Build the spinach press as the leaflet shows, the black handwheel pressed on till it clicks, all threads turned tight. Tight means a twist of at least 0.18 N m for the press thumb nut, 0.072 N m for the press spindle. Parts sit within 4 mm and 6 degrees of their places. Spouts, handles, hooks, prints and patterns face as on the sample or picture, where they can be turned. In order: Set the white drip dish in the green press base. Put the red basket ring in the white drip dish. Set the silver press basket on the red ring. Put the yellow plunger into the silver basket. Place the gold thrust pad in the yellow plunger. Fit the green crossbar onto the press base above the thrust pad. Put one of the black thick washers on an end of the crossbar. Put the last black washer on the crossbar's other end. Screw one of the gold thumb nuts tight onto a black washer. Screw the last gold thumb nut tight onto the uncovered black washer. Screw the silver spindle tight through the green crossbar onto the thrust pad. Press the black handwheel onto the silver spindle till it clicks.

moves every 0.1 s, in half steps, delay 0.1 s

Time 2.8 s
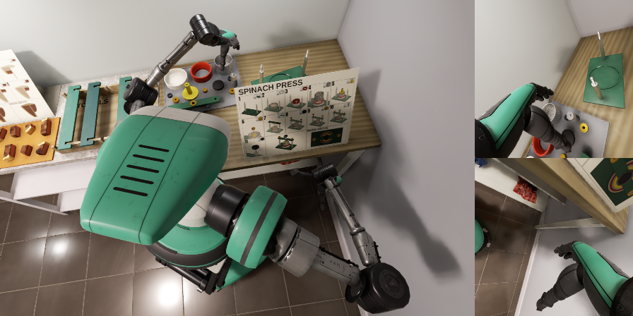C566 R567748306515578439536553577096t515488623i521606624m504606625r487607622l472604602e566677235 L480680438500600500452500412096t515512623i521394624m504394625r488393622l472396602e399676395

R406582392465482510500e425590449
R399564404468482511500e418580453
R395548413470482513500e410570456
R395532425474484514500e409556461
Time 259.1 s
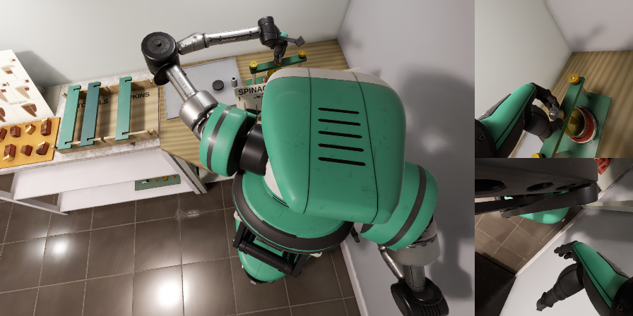C566 R590751278524544414498589545096t515488623i521606624m504606625r487607622l472604602e603691231 L528687440500600500445500417021t515471624i523435625m506435625r490457556l478458551e436628386

L500502502500582500500
L498502502498580500500t500489497m500505498
L500504502498580500500t500490497i500503499
L500504500500584498500t500492498m500504499
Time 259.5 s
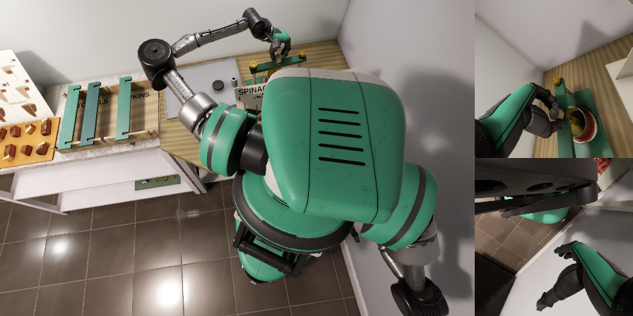C566 R590751278524544413498589545096t515488623i521606624m504606625r487607622l472604602e603691231 L527687440500600500411500454021t516471624i524435625m507435625r490457556l478458551e435630386

L500502500500590498500t499492498i500502499e535508528
L500502502498596500500t499491498
L500502502498604500500t499490498i499504499
L500502500500610500500m499505498e588508550
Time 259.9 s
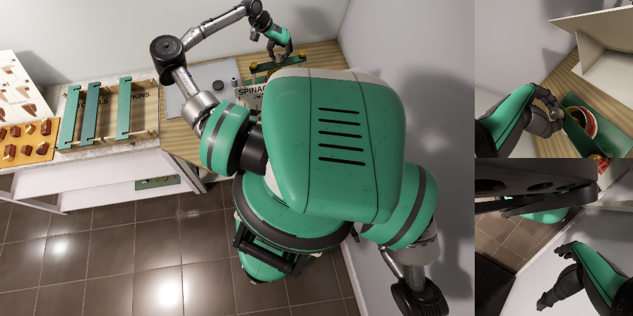C566 R590751278524544413498589545096t515488623i521606624m504606625r487607622l472604602e603691231 L527688441500600501402500518021t516471624i524435625m507435625r490457556l478458551e441632391

L502502500500612500500
L502502500500610500500t499491498e608500540
L502502500498600502500t499492498
L502502500500584502500i499503499
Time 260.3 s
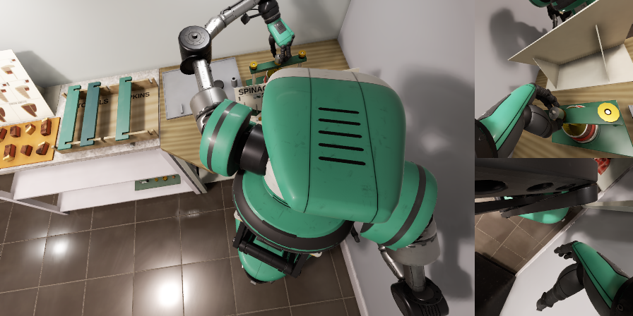C566 R590751278524544413498589545096t515488623i521606624m504606625r487607622l472604602e603691231 L527688441501600501450500586021t516471624i524435625m506435625r490457556l478458551e465634401

L502502500500562502500t499493498
L502500500498542502500t499495499i500502500m500503499e547494504
L502500500498524502500t500498500i500501500m500501500
L502498500500506502500t500501500i500499500m500499500
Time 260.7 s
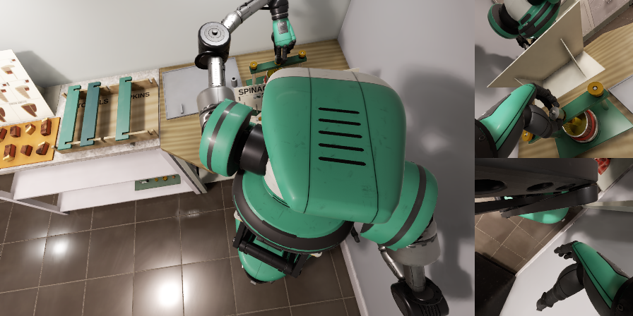C566 R590751278524544413498589545096t515488623i521606624m504606625r487607622l472604602e603691231 L527688441501600500481500598022t516472624i524434625m506435625r490457556l478458551e475633403

L500500498500486502500i500499500m500499500
L500500498500468502500t499502500i500498500m500498500
L498500498500446502500t500502500i500497500m500497500
L498500500500426502500t500506500i500494500m500494500r500501501l500501501e428490484
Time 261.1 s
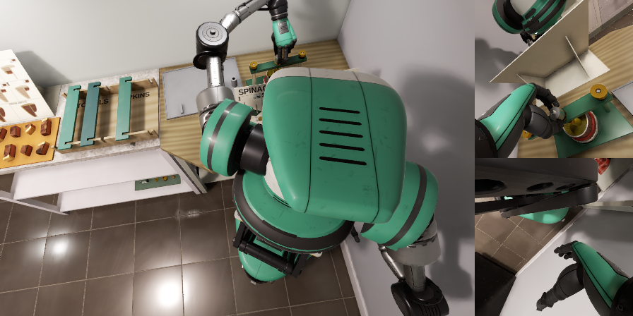C566 R590751278524544413498589545096t515488623i521606624m504606625r487607622l472604602e603691231 L528688441500600501460499592027t516475625i524432625m506433625r490457556l478458551e469634402

L498500500500406500500t500507500m500494500r500501502l500500503
L498498498500394500500t499505500i500496500m500495500r500502506l501502505
Re500502500 L498498498500390500500r500501504l500501503e397494457
L500498500500390498500r500502506l501502505
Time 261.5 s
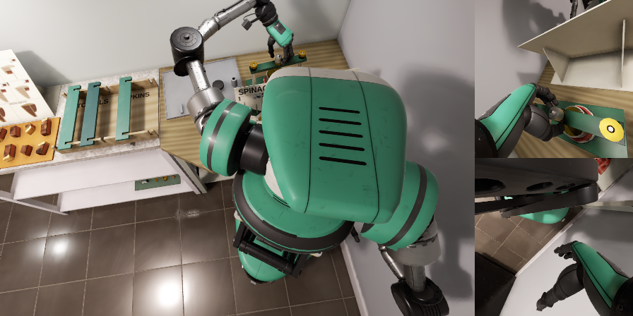C566 R590751278524544413498589545096t515488623i521606624m504606625r487607622l472604602e603691231 L527689441499600501409499542039t515480625i524427625m506427625r490459561l478460555e450632395

L502500498502394498500r500501505
L500498498502400500500e440488458
L500498498502408500500l500500502
L502498500502416498500r500500501l500500501
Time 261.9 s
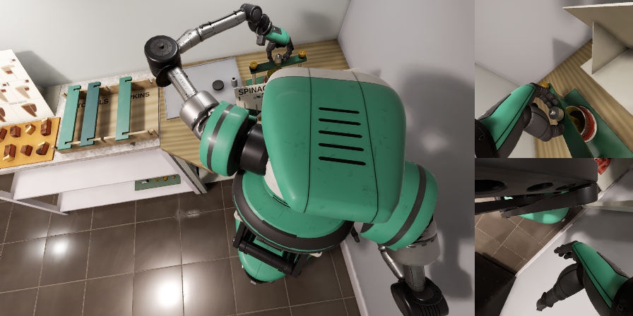C566 R590751278524544413498589545096t515488623i521606624m504606625r487607622l472604602e603691231 L527688440499600501404499472039t515481625i524427625m506426625r490460565l479461559e437630387

L502500500500420498500
L500500500500420500500e495502497
L500500500500418500500
L500498502502414500500
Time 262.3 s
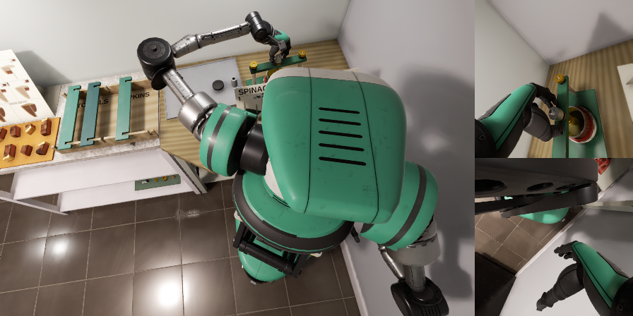C566 R590751278524544413498589545096t515488623i521606624m504606625r487607622l472604602e603691231 L527688440500600500435500424039t515481625i524427625m506426625r490460566l478461560e435629386

L502498502502406500500
L502498502500400500500
L502498502500394500500
L500500502500390500500e592470541
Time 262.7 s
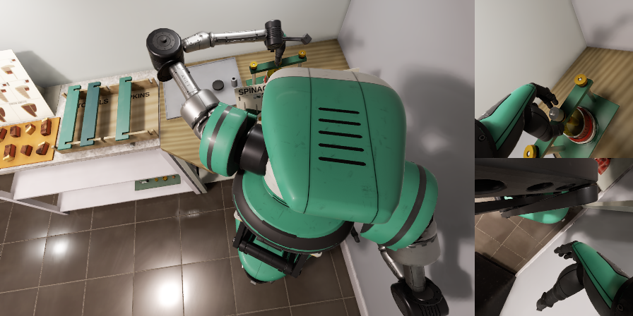C566 R590751278524544413498589545096t515488623i521606624m504606625r487607622l472604602e603691231 L528688440501600500499500400039t515481625i524427625m506426625r490460566l478461560e446625392

L500500500500388500500
L500500500498388500500t500496500i500502500m500502500e605482533
L500500500498388502500t500496499i500501500m500501500
L500500498498390502500t501491499i500503500m500503500r500500498l500500498
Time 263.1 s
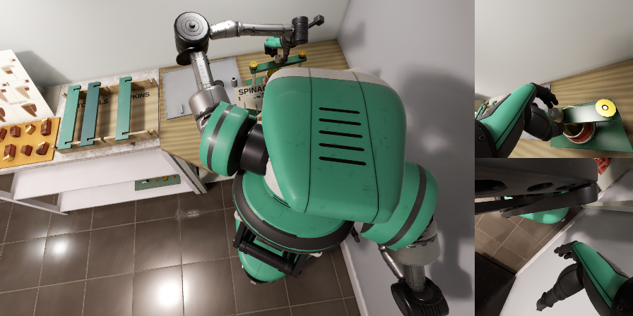C566 R590751278524544414498589545096t515488623i521606624m504606625r487607622l472604602e603691231 L527688441501600501572500430036t515478625i524428625m506428625r490460566l478461560e466621398

L500502498498402500500t500499500i500499500m501500500r500500501l501500500e582504514
L502500498498416500500t500496499i500502500m500502499r500500499l501500499e566494505
L500498500498438500500t500492499i500504500m500505499r500499498l500499498
L500500498498460500500t501487497i499507499m500507498r500500497l501500497e528496499
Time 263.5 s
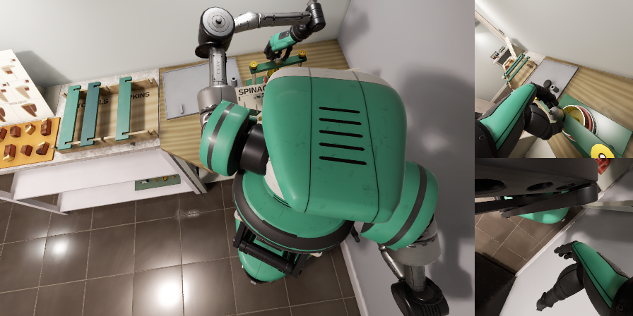C566 R590751278524544413498589545096t515488623i521606624m504606625r487607622l472604602e603691231 L527688441500600501599500484028t515473624i524430625m506430624r490460565l479461558e479622400

L500500500498480500500r500500497l501500497
L498500500500492500500t501488497i500505499m500505499r500500497l501499498
Lr500500497l500500498
Lr500500497l500500498
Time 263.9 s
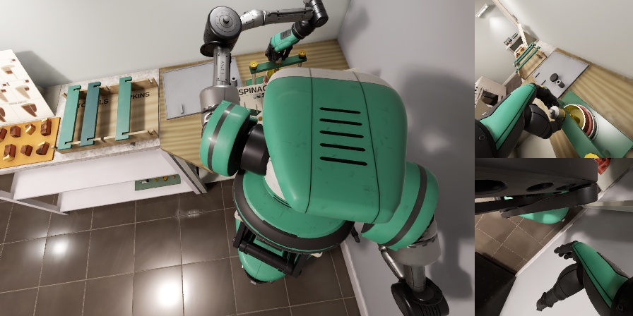C566 R590751278524544413498589545096t515488623i521606624m504606625r487607622l472604602e603691231 L528688441500600501600500494022t515470623i524434625m506434624r490460561l479460555e481621400

L498500500500504500500t502485496i499505499m500506498r500500497l500500498
L498500500500516500500t503476492i499510498m499510497l500499498
L496500501500534500500t503475491i498510497m499511496r500499498l500499498
L496502501500556500500i499511497
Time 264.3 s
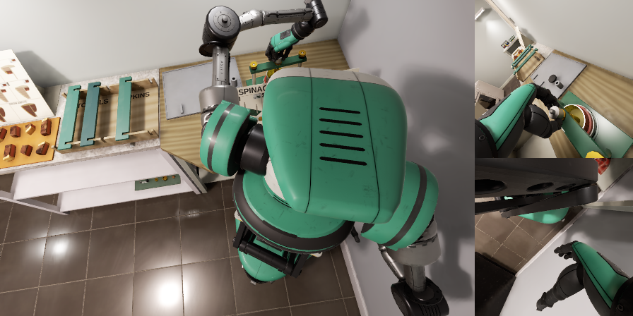C566 R590751278524544413498589545096t515488623i521606624m504606625r487607622l472604602e603691231 L528688441500600501598500483020t516470624i524435625m506435624r490459558l479460552e479620400

L496502501500576500500t502477492i499510497m500510497l500499499e454480490
L496502501500594500500t502480493i499508498m500508497r499499499l500499499
L496502503500606502500t501482494i499507498m501507498
L498502502502612502500t501485495i499505498m501506498r499499499e407498478
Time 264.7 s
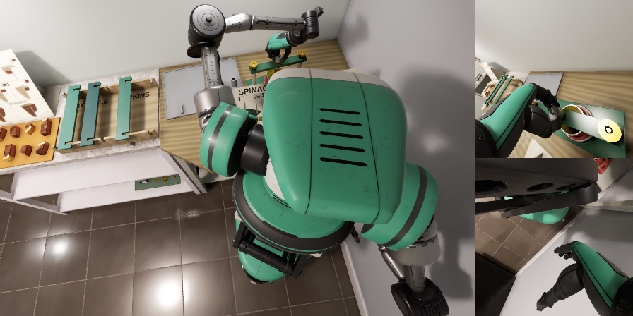C566 R590751277524544414498589545096t515488623i521606624m504606625r487607622l472604602e603691231 L528688440500600500569500428020t516470624i523435625m506435624r490458557l478458551e466618397

L498504502502614500500t500487496i499504499m500504498r500499499
L498502502500614500500t500488497m500504499e389538468
L498502502500614502500t500487497r500499499
L498502502500610502500t501484496i500505499m500505499
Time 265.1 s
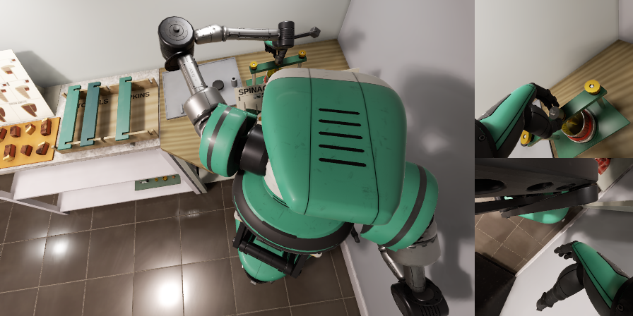C566 R590751277524544414498589545096t515488623i521606624m504606625r487607622l472604602e603691231 L527689440500600500495500400021t516471624i523434625m506435624r490458556l478458551e446623391

L500502502500606500500t501481494i499507498m500507497r500499500
L500504502500598498500t502474490i499511497m500511495e452526472
L500504502502590498500t502474490
L500504502502584498500t502473490i499512497m499512496
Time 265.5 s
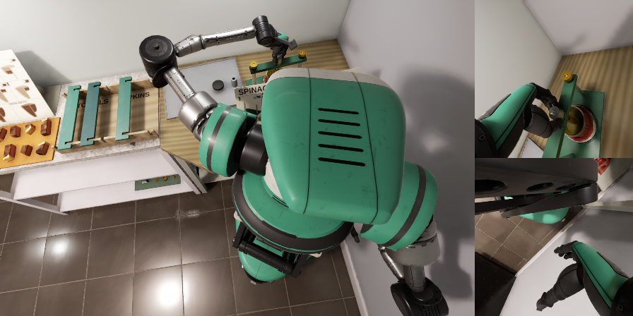C566 R590751278524544414498589545096t515488623i521606624m504606625r487607622l472604602e603691231 L527689440499600500432500427020t516470624i524435625m506435624r490457556l478458551e435629386

L502504502500582498500
L502504502500584500500
L502504502500586500500
L502506500500588498500
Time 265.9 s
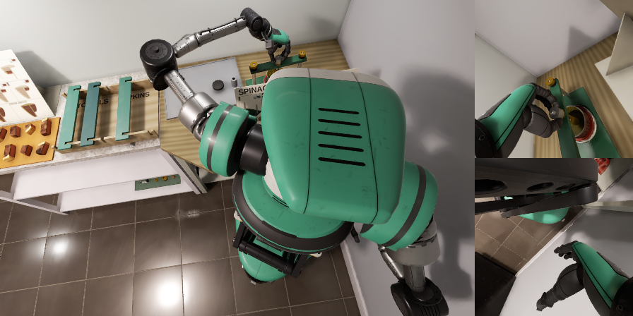C566 R590751278524544414498589545096t515488623i521606624m504606625r487607622l472604602e603691231 L527689441499600500403499476019t517470624i524435625m505436625r490457556l478458551e437632388

L502506500500588498500t500475491m501511496e544508531
L502504500500580498500
L504504499500568498500t498477491i498511496m501509496
L502504498500550500500t497477492i498511497
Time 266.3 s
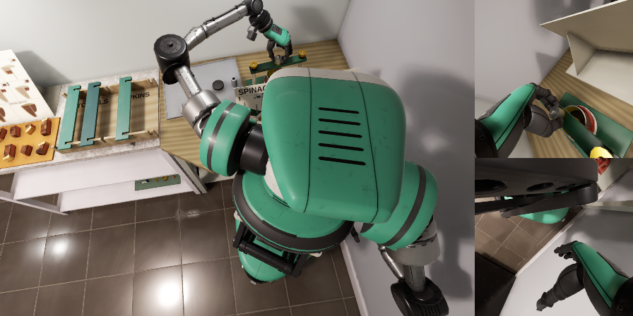C566 R590751278524544413498589545096t515488623i521606624m504606625r487607622l472604602e603691231 L527690441500600501405500531019t520469624i524434625m506437624r490457556l478458551e446634394

L501504496500534500500t494478492m500508497
L501504496500518500500t492478492
Lt490478491i498512496
hold
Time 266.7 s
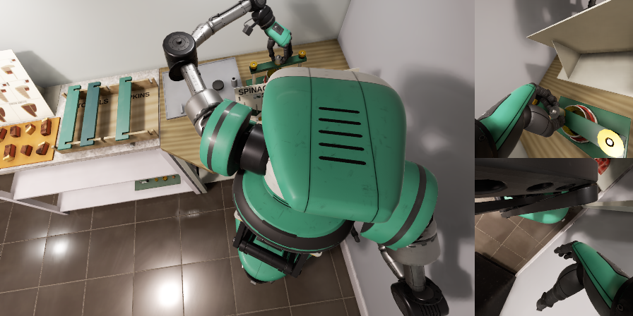C566 R590751278524544413498589545096t515488623i521606624m504606625r487607622l472604602e603691231 L527690441500600501410500544018t522469624i523434625m505437624r490457556l478458551e449634396

Lt489478492
Lt492484495i499509498m501506498
L501502496t497494498i500503499m500502499
L501500496t500501500i500499500m500499500
Lt500501500i500498500m500498500e505494503
Lt500501500i500498500m500498500
Lt500501500i500497500m500498500
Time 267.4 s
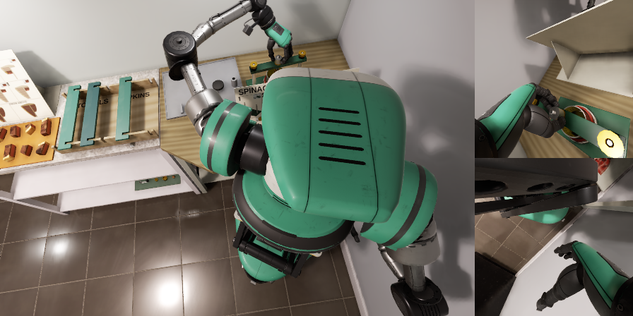C566 R590751278524544413498589545096t515488623i521606624m504606625r487607622l472604602e603691231 L527690441500600501410500544023t523472624i523432625m505435624r490457556l478458551e450634396

Lt500503500i500496500m500496500
L500498500t500503500i500498500
Lm500498500
L500496500t497502500m501499500r500502503l500501503
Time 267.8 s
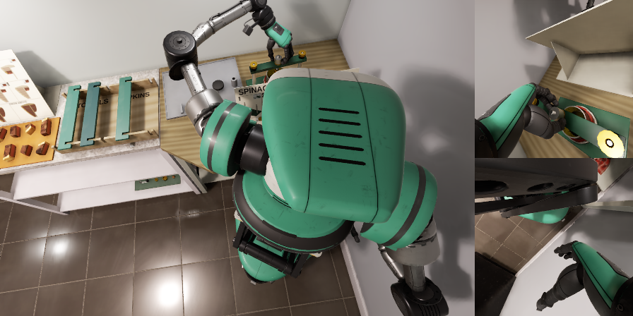C566 R590751278524544413498589545096t515488623i521606624m504606625r487607622l472604602e603691231 L527690441500600501411500545029t522475624i523429625m505431624r490457556l478458551e450634396

L500486500t495502500m501499500r500501503
L498472500t494504500i500498500m501496500r500502506l501502506
L492456499500494500500t496509500i500492500m501490501
L486448498500486500500t497514500i500487500m501486501l500500503
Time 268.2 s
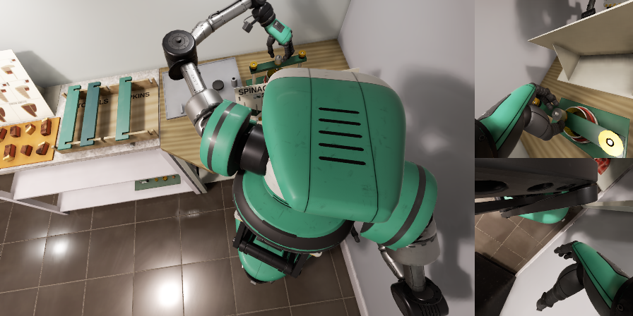C566 R590751278524544413498589545096t515488623i521606624m504606625r487607622l472604602e603691231 L527684441500600501410500543037t517479624i523427625m506427625r490459562l479461556e449632395

L478458500500474500500t498515500i500486500m500486500r500500502l500500502
L474476500500466500500r500500502l500500502e461490476
L469490499498462500500m500495500r500500502
L467496500500460500500r500500502
